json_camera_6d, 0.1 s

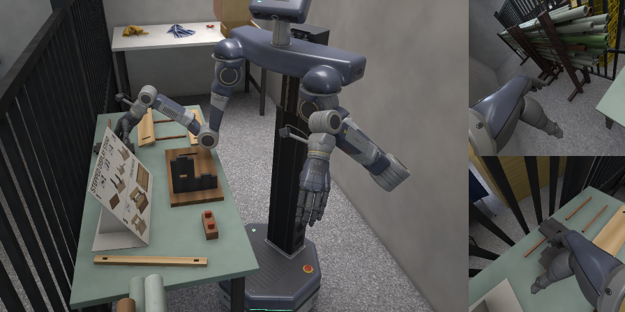R -482 -65 1573, -24 97 1, -64 -17 75, 96, tips 15 -11 123, 21 104 125, 4 104 126, -13 105 122, -28 104 103. L 182 138 1005, -12 87 48, 20 -46 87, 96, tips 15 12 123, 21 -106 124, 4 -106 125, -13 -107 122, -28 -104 102. Base. Camera 916, 0 -84 -55
{"right": {"position": [-0.482, -0.065, 1.573], "rotation": [-0.730, -0.172, -0.662, -0.640, -0.169, 0.750], "gripper": 0.096, "thumb": [0.015, -0.011, 0.123], "index": [0.021, 0.104, 0.125], "middle": [0.004, 0.104, 0.126], "ring": [-0.013, 0.105, 0.122], "little": [-0.028, 0.104, 0.103]}, "left": {"position": [0.182, 0.138, 1.005], "rotation": [-0.972, -0.200, 0.124, 0.205, -0.456, 0.866], "gripper": 0.096, "thumb": [0.015, 0.012, 0.123], "index": [0.021, -0.106, 0.124], "middle": [0.004, -0.106, 0.125], "ring": [-0.013, -0.107, 0.122], "little": [-0.028, -0.104, 0.102]}, "base": [0.000, 0.000, 0.000]}

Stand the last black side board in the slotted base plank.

{"right": {"position": [-0.501, -0.069, 1.597], "rotation": [-0.802, -0.086, -0.591, -0.555, -0.257, 0.791], "gripper": 0.096, "thumb": [0.015, -0.011, 0.124], "index": [0.021, 0.104, 0.125], "middle": [0.004, 0.105, 0.126], "ring": [-0.013, 0.105, 0.122], "little": [-0.028, 0.104, 0.103]}, "left": {"position": [0.182, 0.139, 1.005], "rotation": [-0.972, -0.201, 0.124, 0.205, -0.456, 0.866], "gripper": 0.096, "thumb": [0.015, 0.012, 0.123], "index": [0.021, -0.106, 0.124], "middle": [0.004, -0.106, 0.125], "ring": [-0.013, -0.107, 0.122], "little": [-0.028, -0.104, 0.102]}, "base": [0.000, 0.000, 0.000]}
